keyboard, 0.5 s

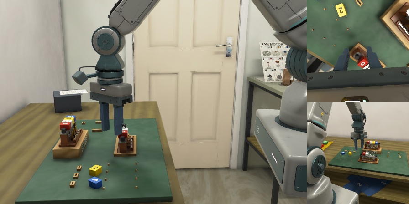R -110 256 729, 0 100 0, -77 0 64, 38. Base. Camera 354, 0 25 97, 100 0 0

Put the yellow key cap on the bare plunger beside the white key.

> a15 f10 s44 e42
